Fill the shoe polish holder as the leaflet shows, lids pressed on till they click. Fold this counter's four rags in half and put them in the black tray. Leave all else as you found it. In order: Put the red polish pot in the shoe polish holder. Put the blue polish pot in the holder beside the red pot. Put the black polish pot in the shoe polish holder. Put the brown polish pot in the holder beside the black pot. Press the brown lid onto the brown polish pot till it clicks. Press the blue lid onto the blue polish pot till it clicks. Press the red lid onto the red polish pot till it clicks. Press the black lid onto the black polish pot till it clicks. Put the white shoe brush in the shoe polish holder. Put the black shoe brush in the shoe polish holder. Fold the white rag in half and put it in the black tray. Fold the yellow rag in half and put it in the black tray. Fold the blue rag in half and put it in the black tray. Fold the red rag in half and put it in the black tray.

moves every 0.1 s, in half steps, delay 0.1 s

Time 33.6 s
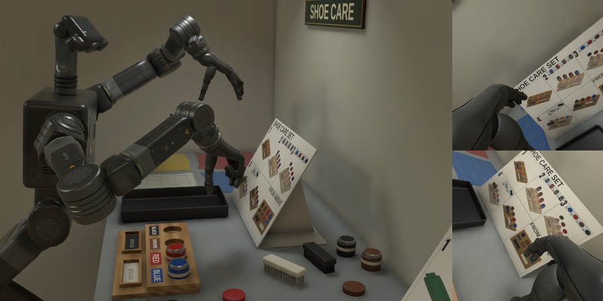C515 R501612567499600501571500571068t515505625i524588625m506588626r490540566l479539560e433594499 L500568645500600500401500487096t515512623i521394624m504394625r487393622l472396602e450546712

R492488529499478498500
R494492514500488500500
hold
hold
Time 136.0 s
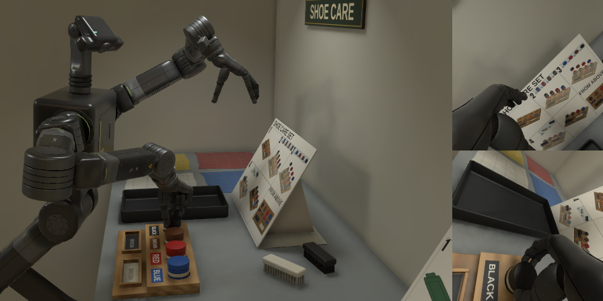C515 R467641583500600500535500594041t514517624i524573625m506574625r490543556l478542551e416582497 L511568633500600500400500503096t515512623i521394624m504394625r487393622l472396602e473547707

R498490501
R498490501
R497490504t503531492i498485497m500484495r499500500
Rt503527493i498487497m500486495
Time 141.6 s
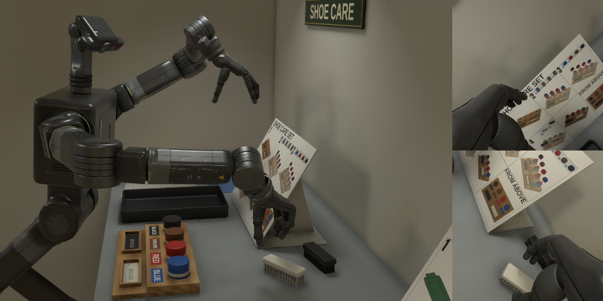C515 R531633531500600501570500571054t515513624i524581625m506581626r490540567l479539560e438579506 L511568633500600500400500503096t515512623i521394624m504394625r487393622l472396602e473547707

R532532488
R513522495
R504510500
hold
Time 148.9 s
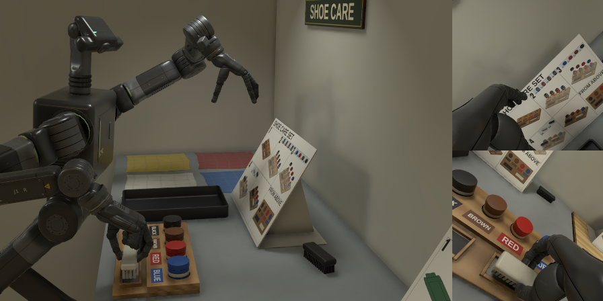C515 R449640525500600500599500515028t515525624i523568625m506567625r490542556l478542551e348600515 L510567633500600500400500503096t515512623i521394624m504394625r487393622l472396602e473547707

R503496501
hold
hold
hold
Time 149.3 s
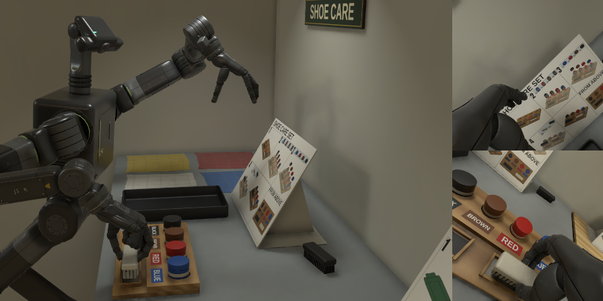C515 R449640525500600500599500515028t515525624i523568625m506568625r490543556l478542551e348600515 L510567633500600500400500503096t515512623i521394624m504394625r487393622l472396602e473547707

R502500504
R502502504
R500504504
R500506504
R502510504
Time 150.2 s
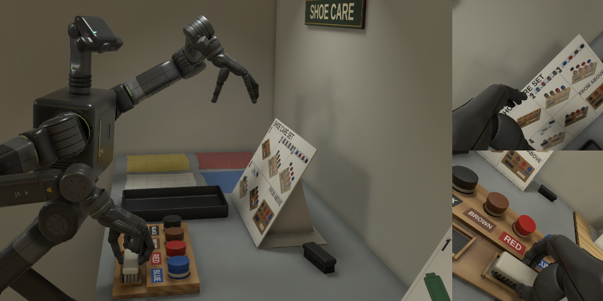C515 R449643526500600500599500515028t515525624i523568625m506568625r490543556l478542551e348600515 L510567633500600500400500503096t515512623i521394624m504394625r487393622l472396602e473547707

hold
hold
hold
R501500502t501518495i500491497m500491496
Rt500499500i500499500m500499500
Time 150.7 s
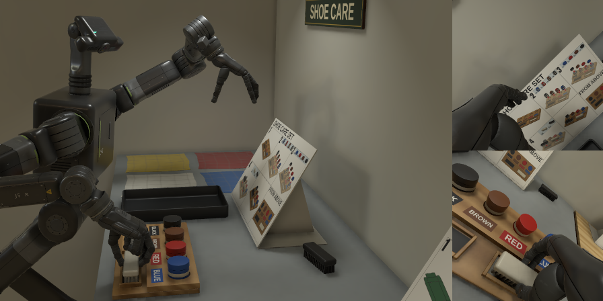C515 R449644526500600500599500515028t515525624i523568625m506568625r490543556l478542551e348600515 L510567633500600500400500503096t515512623i521394624m504394625r487393622l472396602e473547707

Ri500501500m500501500
Rt500499500i499502500m500502500
Rt500499500i500502500m500502500
Rt500498500i500503500m500503500
Rt500492500i500508500m500508500r500499504l501499503
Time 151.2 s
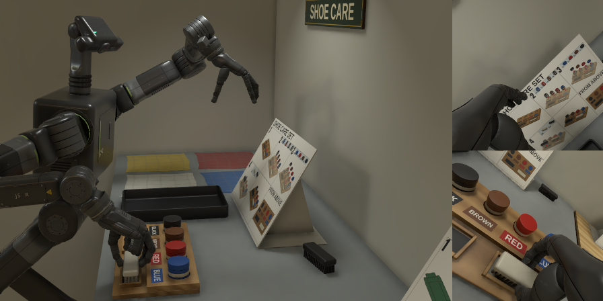C515 R449644526500600500599500515033t515522624i523570625m506570625r490543556l478542551e348600515 L510567633500600500400500503096t515512623i521394624m504394625r487393622l472396602e473547707

Rt500490500i500511500m500511500l500499503
Rr500498507l501498506
Rt500497500i501504500r500500504l500499503
Rr500501503
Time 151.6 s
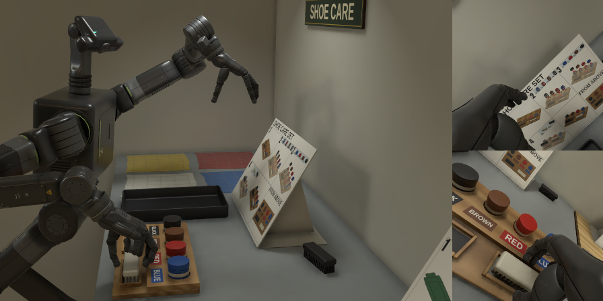C515 R449644526500600500599500515052t515513624i523580625m506580626r490541560l478540554e348600515 L510567633500600500400500503096t515512623i521394624m504394625r487393622l472396602e473547707

Rr500500502l500500502
Rr500500502
hold
Rr500499501l501500502
Rr500499501
hold
R499496503r500499501
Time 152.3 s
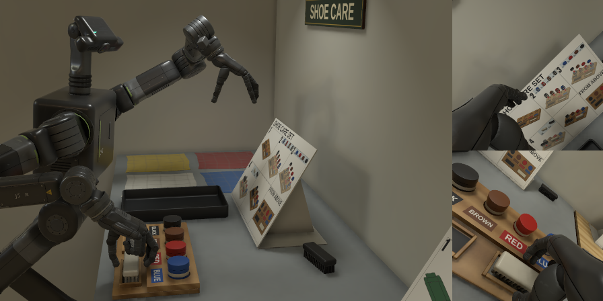C515 R449644526500600500599500515054t515512624i524581625m506582626r490541565l479539559e348600515 L510567633500600500400500503096t515512623i521394624m504394625r487393622l472396602e473547707

R501486502
R501470502e504502498
R505448502e512502492
R513432503e520496483
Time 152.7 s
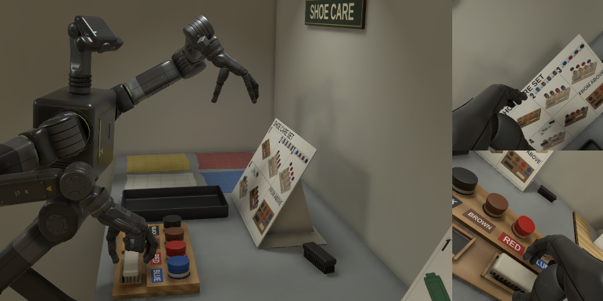C515 R449641526500600500599500515054t515512624i524581625m506582626r490540566l479539559e348600514 L510567633500600500400500503096t515512623i521394624m504394625r487393622l472396602e473547707

R537442506500496500500e549486464
R565460509501494502500e578480446
R586478510501492502500
R595486510500492500500
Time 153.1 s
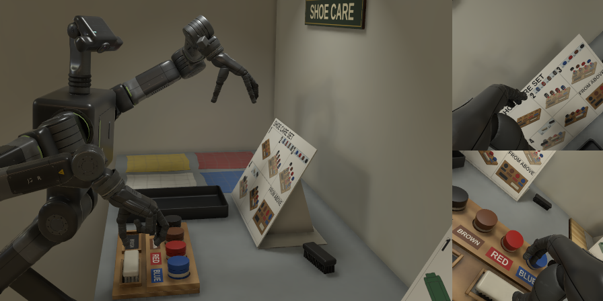C515 R457631527500600500598500517054t515512624i524581625m506582626r490540566l479539559e357598508 L510567633500600500400500503096t515512623i521394624m504394625r487393622l472396602e473547707

R598490510499490498500
R596490511499490498500
R595492514500492500500
R595496514500494500500
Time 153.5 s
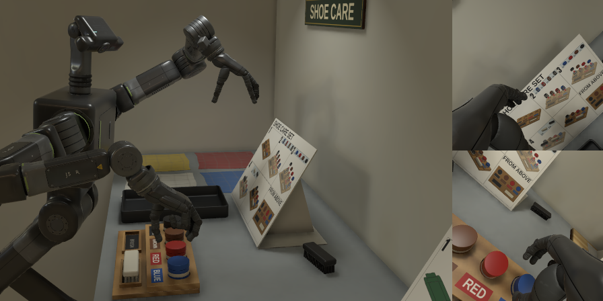C515 R476629528500600500597500524054t515512624i524581625m506582626r490540566l479539559e377591499 L511568633500600500400500503096t515512623i521394624m504394625r487393622l472396602e473547707

R594502517
R594504517499496498500
R593504519499496498500
R592504518499496498500
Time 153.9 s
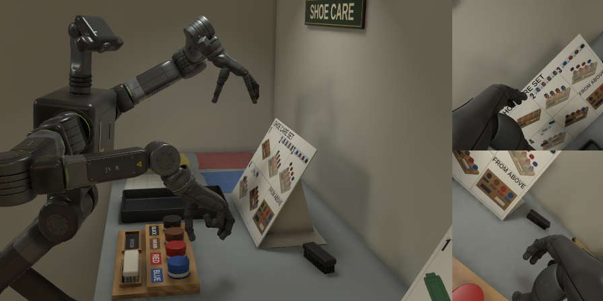C515 R495630531499600501596501527054t515512624i524581625m506582626r490540566l479539559e397584495 L511568633500600500400500503096t515512623i521394624m504394625r487393622l472396602e473547707

R592504518499496498500
R592504518499496498500e592476518
R592504518499496498500e590472521
R592502518499496498500e589478528
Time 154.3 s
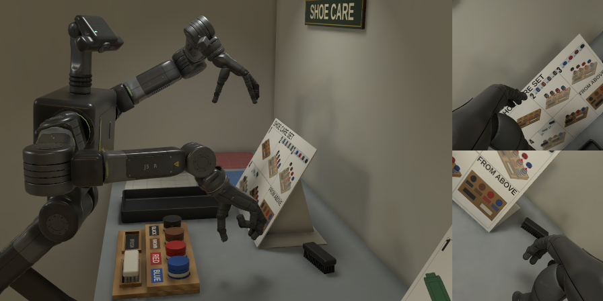C515 R513632534499600500596501530054t515512624i524581625m506582626r490540566l479539559e416580497 L511567633500600500400500503096t515512623i521394624m504394625r487393622l472396602e473547707

R592502518499496498500
R592500518499496498500
R592502518499496498500
R592504518499494498500
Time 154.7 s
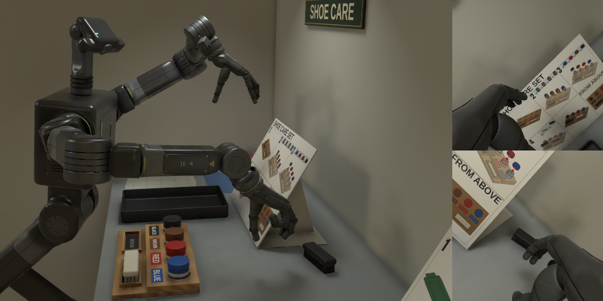C515 R532633537500600500595500532054t515512624i524581625m506582626r490540566l479539559e434577504 L511568633500600500400500503096t515512623i521394624m504394625r487393622l472396602e473547707

R592506518
R591508519499496498500
R582516523e577514566
R573526528e569516568
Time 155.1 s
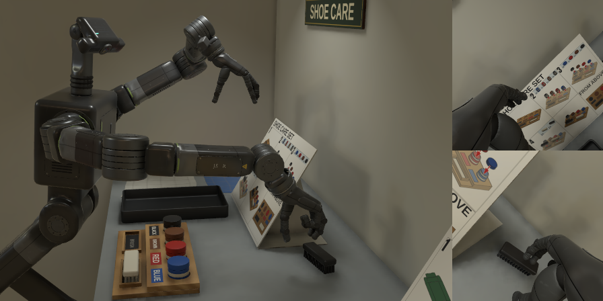C515 R550635540500600500594500535054t515512624i524581625m506582626r490540566l479539559e450578514 L511568633500600500400500503096t515512623i521394624m504394625r487393622l472396602e473547707

R552526523
R533520517
R515506508
hold
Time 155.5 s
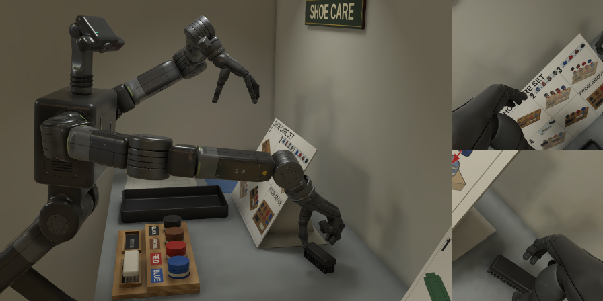C515 R560640544500600500593500535054t515512624i524581625m506582626r490540566l479539559e461581525 L511568633500600500400500503096t515512623i521394624m504394625r487393622l472396602e473547707

hold
hold
hold
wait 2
R496496502
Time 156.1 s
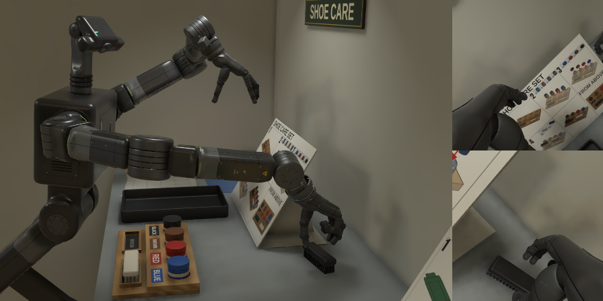C515 R561640544500600500594500535054t515512624i524581625m506582626r490540566l479539559e462582526 L511568633500600500400500503096t515512623i521394624m504394625r487393622l472396602e472547707

hold
hold
hold
R497500504
R497506504
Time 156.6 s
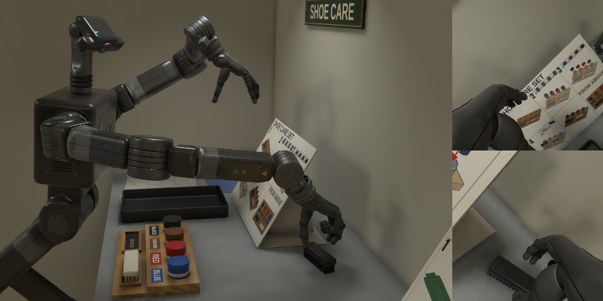C515 R560640544500600500594500535054t515512624i524581625m506582626r490540566l479539559e462582525 L511568633500600500400500503096t515512623i521394624m504394625r487393622l472396602e473547707

R499514503
R499520503
R499524503
R498524501
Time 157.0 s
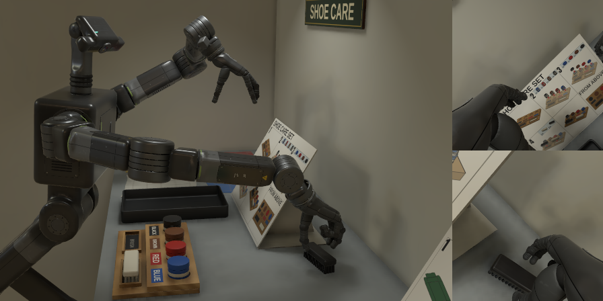C515 R561643544500600500594500535054t515512624i524581625m506582626r490540566l479539559e462583526 L511568633500600500400500503096t515512623i521394624m504394625r487393622l472396602e473547707

R498518501
R499512503
R499504503
hold
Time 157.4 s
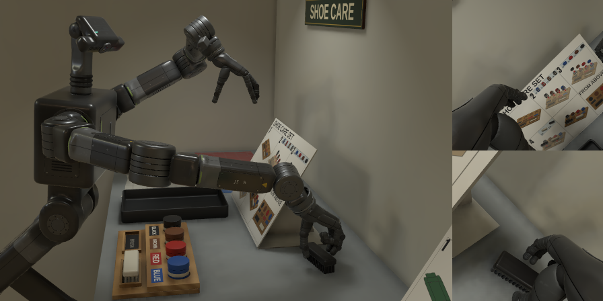C515 R561647544500600500594500535054t515512624i524581625m506582626r490540566l479539559e462586526 L511568633500600500400500503096t515512623i521394624m504394625r487393622l472396602e473547707

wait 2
Rt500505500i500495500m500495500
hold
Rt500505500i500495500m500495500
Rt500504500i500495500m500495500
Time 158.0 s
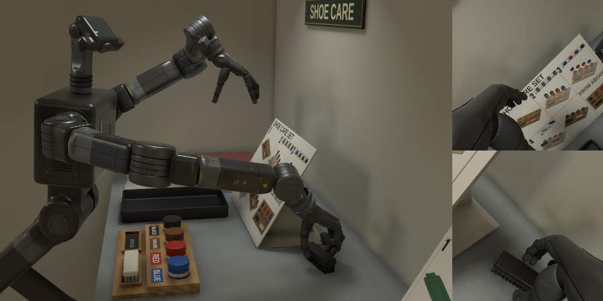C515 R561647544500600500594500535047t515516624i524577625m506578626r490540566l479539559e463586527 L511568633500600500400500503096t515512623i521394624m504394625r487393622l472396602e472547707

Rt500504500i500495500m500495500
Rt500504500i500495500m500495500
Rt500504500i500495500m500494500
Rt500504500i500495500m500494500
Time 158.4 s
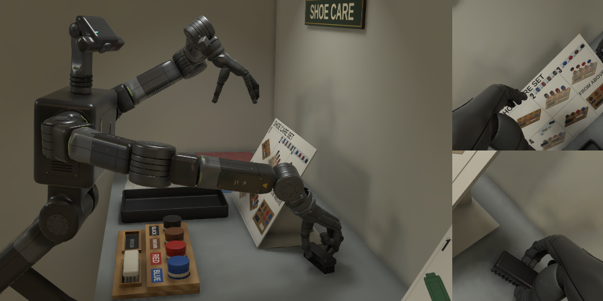C515 R561647544500600500594500535036t515520624i524572625m506572626r490540566l479539559e463586527 L511568633500600500400500503096t515512623i521394624m504394625r487393622l472396602e472547707

Rt500504500i500495500m500494500
Rt501505499i500497499m500497498
Rt502519495i499492497m500491496r500501498l500500498
Rt503532489i498486495m500486493r500500497
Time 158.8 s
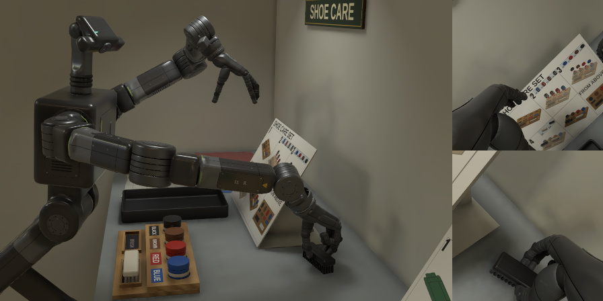C515 R561647544500600500594500535031t515522625i524568626m506568626r490540566l479539559e463586527 L511568633500600500400500503096t515512623i521394624m504394625r487393622l472396602e472547707

Rt504536486i498483495m500484493r500500497l501500497
Ri497482495m499483493r500500497
Rm499482493r500500497l501501498
Rt503534487r500500497l501500498
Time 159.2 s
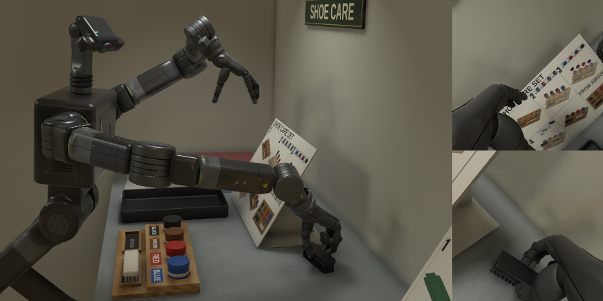C515 R561647544500600500594500535028t515525624i524568625m507567625r490540563l479539556e463586527 L511568633500600500400500503096t515512623i521394624m504394625r487393622l472396602e472547707

Rr500500497l500500498
R496494502
R496484500r500501497l500500498
R493470499
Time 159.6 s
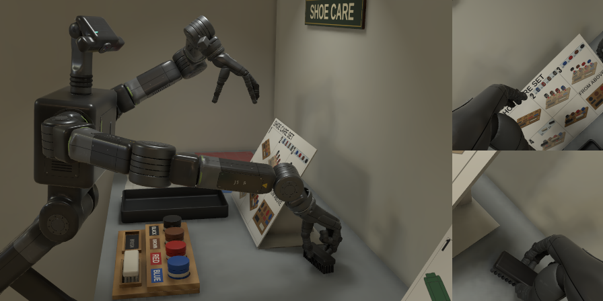C515 R561647544500600500594500535028t515525624i523568625m506567625r490540559l479540554e462586527 L511568633500600500400500503096t515512623i521394624m504394625r487393622l472396602e472547707

R480452497
R465438493500502500500r500501499l500501499
R442442487500504500500e448456448
R423452486500508500500e435460439
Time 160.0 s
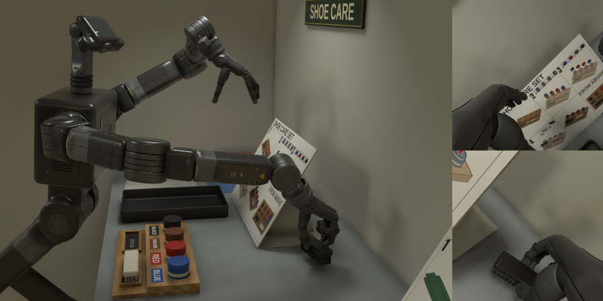C515 R558640543500600500594500535028t515525624i523568625m506567625r490541557l479540552e459582522 L511568633500600500400500503096t515512623i521394624m504394625r487393622l472396602e472547707

R409460486500508500500r499501499l500501499e424470436
R409464489501510502500e421480442
R406470492501508502500e422486448
R407474499501508502500e422492454
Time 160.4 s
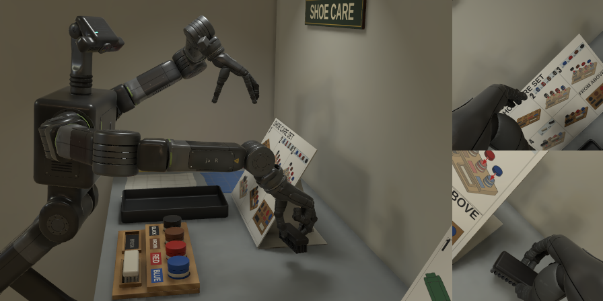C515 R542632540501600500595500530028t515525624i523568625m506567625r490542556l478541551e444575510 L511568633500600500400500503096t515512623i521394624m504394625r487393622l472396602e473547707

R403482505500508500500e425500460
R403488512500508500500e422506462
R402492515500508500500
R402494515501508502500
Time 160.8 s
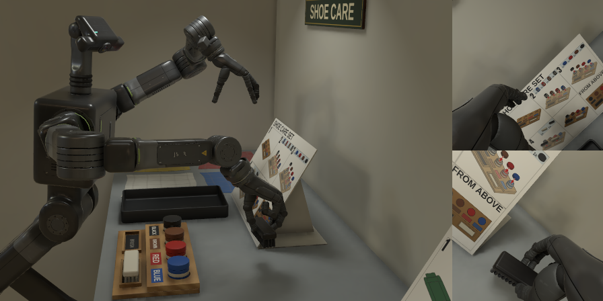C515 R524628540501600500597499524028t515525624i523568625m506567625r490542556l478542551e429574502 L511568633500600500400500503096t515512623i521394624m504394625r487393622l472396602e473547707

R404492514501508502500
R404490514499508503500
R405492513499508503500
R412492512500508500500
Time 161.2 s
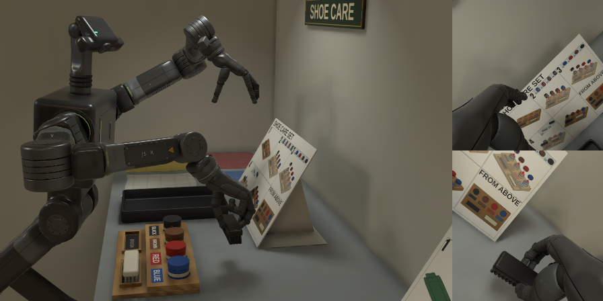C515 R505627543501600500598499519028t515525624i523568625m506567625r490542556l478542551e414579497 L511568633500600500400500503096t515512623i521394624m504394625r487393622l472396602e473547707

R431494511500506500500
R453494509501504502500
R476496506
hold
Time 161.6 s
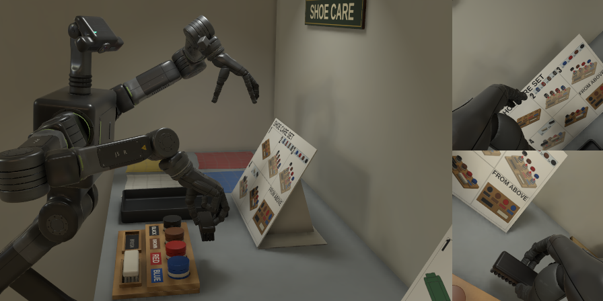C515 R491626545501600500599499514028t515525624i523568625m506567625r490542556l478542551e403583496 L510567633500600500400500503096t515512623i521394624m504394625r487393622l472396602e473547707

hold
hold
hold
B497501500
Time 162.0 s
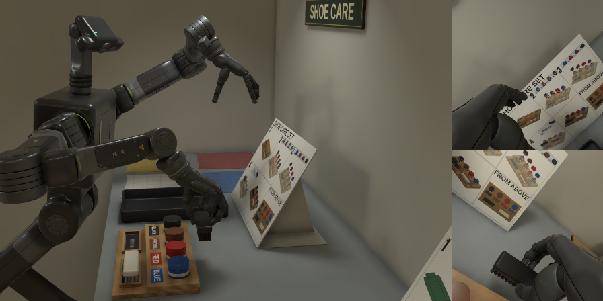C515 R490626545500600501599500514028t515525624i523568625m506567625r490542556l478542551e402583496 L511568633500600500400500503096t515512623i521394624m504394625r487393622l472396602e473547707

B488506501
B474512503
B461518504
B451523505
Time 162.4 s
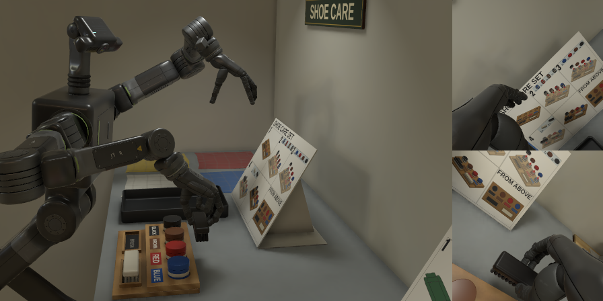C515 R487627547499600501599501514028t515525624i523568625m506567625r490542556l478542551e397583498 L508568635499600500400499503096t515512623i521394624m504394625r487393622l472396602e467547710

Rt502534487i499482494r500501500 B445526506
B444526506
B446525505
B453522505
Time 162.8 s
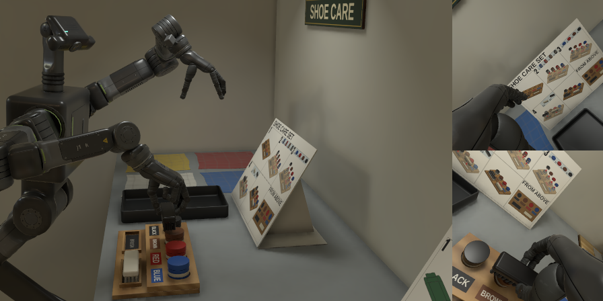C515 R465626560500600500599500516028t514525624i525567625m507568625r490543556l478542551e378583509 L483567649500600500400500501096t515512623i521394624m504394625r487393622l472396602e445547722

B463517504
B475511503
B489505501
hold
